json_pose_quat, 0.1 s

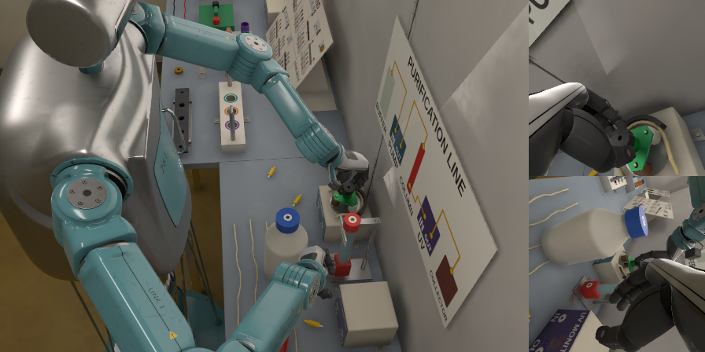R 427 -202 179, 47 -4 -88, 8 100 0, 35, tips 15 22 124, 21 72 125, 4 71 125. L 527 67 145, 0 -1 -100, -91 -41 1, 22, tips 15 -28 124, 21 -66 126, 4 -65 125. Base. Camera 252 -710 1146, 6 64 -77, 100 -8 1
{"right": {"position": [0.427, -0.202, 0.179], "rotation": [0.242, 0.041, 0.969, -0.011], "gripper": 0.035, "thumb": [0.015, 0.022, 0.124], "index": [0.021, 0.072, 0.125], "middle": [0.004, 0.071, 0.125]}, "left": {"position": [0.527, 0.067, 0.145], "rotation": [0.005, 0.838, -0.545, 0.001], "gripper": 0.022, "thumb": [0.015, -0.028, 0.124], "index": [0.021, -0.066, 0.126], "middle": [0.004, -0.065, 0.125]}, "base": [0.000, 0.000, 0.000]}

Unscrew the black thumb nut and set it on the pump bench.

{"right": {"position": [0.428, -0.202, 0.179], "thumb": [0.015, 0.021, 0.124], "index": [0.021, 0.071, 0.125], "middle": [0.004, 0.072, 0.125]}, "left": {"position": [0.528, 0.067, 0.145], "rotation": [0.001, 0.948, -0.318, 0.000], "gripper": 0.007, "thumb": [0.017, -0.044, 0.120], "index": [0.021, -0.055, 0.123], "middle": [0.004, -0.060, 0.123]}}
